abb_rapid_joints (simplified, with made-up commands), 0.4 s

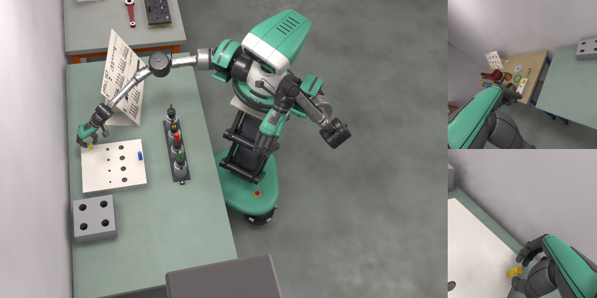R joints 90 60 -106 48 -103 45 -138, 589 -616 83, -1 0 -100, 74 -67 0, 25, tips 15 27 125, 24 66 126, 6 67 126, -10 40 66, -21 39 60. L joints 119 38 -58 92 81 -115 50, 438 153 539, 0 0 -100, -100 0 0, 96, tips 15 12 123, 21 -106 124, 4 -106 125, -13 -107 122, -28 -104 102. Torso joints 314. Base. Camera 1299 337 1834, -49 -19 -85, -47 88 8
T_ROB_R: MoveAbsJ [89.9,59.6,-105.7,48.0,-103.2,44.7,-138.1], v10, fine, tool0;
T_ROB_R: g_MoveTo 24.8;
T_ROB_R: Set_thumb [15.1,26.8,124.5];
T_ROB_R: Set_index [23.7,66.2,125.5];
T_ROB_R: Set_middle [6.1,66.9,125.8];
T_ROB_R: Set_ring [-9.9,40.1,66.3];
T_ROB_R: Set_little [-21.3,39.2,59.6];
T_ROB_L: MoveAbsJ [119.3,37.7,-58.3,92.1,81.3,-114.8,50.1], v10, fine, tool0;
T_ROB_L: g_MoveTo 96.0;
T_ROB_L: Set_thumb [15.0,12.0,123.1];
T_ROB_L: Set_index [21.1,-105.7,124.2];
T_ROB_L: Set_middle [4.0,-106.2,125.3];
T_ROB_L: Set_ring [-12.5,-106.9,121.5];
T_ROB_L: Set_little [-28.1,-104.4,102.2];
Set_torso [314.3];
Set_base [0.0,0.0,0.0];

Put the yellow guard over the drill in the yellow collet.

T_ROB_R: MoveAbsJ [88.6,59.0,-105.8,47.1,-103.0,43.5,-137.8], v30, fine, tool0;
T_ROB_R: g_MoveTo 24.4;
T_ROB_R: Set_thumb [15.2,26.8,124.6];
T_ROB_R: Set_index [23.7,65.9,124.8];
T_ROB_R: Set_middle [6.1,67.0,125.8];
T_ROB_R: Set_ring [-10.5,40.1,66.0];
T_ROB_R: Set_little [-21.4,39.5,59.1];
